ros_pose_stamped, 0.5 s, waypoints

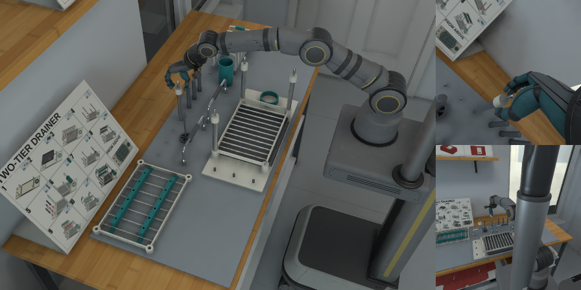R 701 101 163, 0 0 -100, 100 1 0, 35, tips 12 16 104, 20 64 105, 6 63 105. Base. Camera 158 1127 1141, 25 -63 -74, -93 -36 0
pose: {position: {x: 0.7008, y: 0.1011, z: 0.1629}, orientation: {x: -0.705, y: -0.709, z: 0.000, w: 0.001}}
gripper: {position: 0.0351}
thumb: {thumb_x: 0.0123, thumb_y: 0.0156, thumb_z: 0.1041}
index: {index_x: 0.0199, index_y: 0.0636, index_z: 0.1051}
middle: {middle_x: 0.0057, middle_y: 0.0629, middle_z: 0.1053}
base: {forward: 0.0000, left: 0.0000, turn_left: 0.000}

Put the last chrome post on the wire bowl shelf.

pose: {position: {x: 0.7004, y: 0.1005, z: 0.1511}, orientation: {x: -0.705, y: -0.709, z: -0.001, w: 0.001}}
gripper: {position: 0.0298}
thumb: {thumb_x: 0.0123, thumb_y: 0.0186, thumb_z: 0.1041}
index: {index_x: 0.0199, index_y: 0.0601, index_z: 0.1051}
middle: {middle_x: 0.0057, middle_y: 0.0589, middle_z: 0.1053}
base: {forward: 0.0000, left: -0.0002, turn_left: 0.000}
